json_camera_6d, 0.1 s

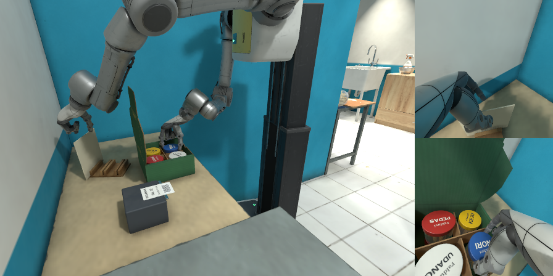R -157 37 949, -4 97 23, -92 -12 38, 42, tips 12 11 134, 16 90 135, 7 49 68, -11 47 61. L -477 -32 841, 3 61 79, 98 -16 9, 22, tips 14 -24 134, 16 -77 136, 7 -47 80, -11 -43 71. Base. Camera 467, -2 -92 -38
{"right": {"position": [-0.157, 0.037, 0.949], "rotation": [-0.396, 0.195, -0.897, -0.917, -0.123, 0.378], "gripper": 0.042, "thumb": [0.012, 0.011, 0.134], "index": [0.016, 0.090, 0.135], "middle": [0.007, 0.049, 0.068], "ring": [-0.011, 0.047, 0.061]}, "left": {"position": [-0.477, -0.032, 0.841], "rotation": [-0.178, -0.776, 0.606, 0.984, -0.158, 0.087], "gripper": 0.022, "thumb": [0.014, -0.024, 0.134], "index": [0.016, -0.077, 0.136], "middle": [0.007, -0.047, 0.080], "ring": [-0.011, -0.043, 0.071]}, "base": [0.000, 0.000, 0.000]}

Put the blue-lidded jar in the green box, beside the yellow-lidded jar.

{"right": {"position": [-0.157, 0.037, 0.949], "rotation": [-0.397, 0.194, -0.897, -0.917, -0.123, 0.379], "gripper": 0.027, "thumb": [0.011, 0.027, 0.133], "index": [0.017, 0.075, 0.134], "middle": [0.007, 0.048, 0.068], "ring": [-0.011, 0.047, 0.061]}, "left": {"position": [-0.477, -0.032, 0.841], "rotation": [-0.178, -0.776, 0.605, 0.984, -0.158, 0.087], "gripper": 0.022, "thumb": [0.014, -0.024, 0.134], "index": [0.016, -0.075, 0.136], "middle": [0.007, -0.047, 0.079], "ring": [-0.011, -0.043, 0.071]}, "base": [0.000, 0.000, 0.000]}
